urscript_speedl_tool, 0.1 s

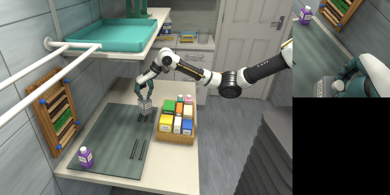R -21 520 833, -1 100 -5, -99 -1 -12, 16, tips 15 30 124, 24 61 125, 6 60 125, -10 42 56, -22 41 51. Base. Camera 696, -1 54 84, 100 2 0

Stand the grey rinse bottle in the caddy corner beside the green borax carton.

speedl(in_tool([-0.117, -0.206, -0.121, 0.05, 0.12, -1.03]), a=5)
rq_move(252)
set_thumb([0.000, 0.000, 0.000])
set_index([0.000, 0.000, 0.000])
set_middle([0.000, 0.000, 0.000])
set_ring([0.000, 0.000, 0.000])
set_little([0.000, 0.000, 0.000])
set_base([0.000, 0.000, 0.00])
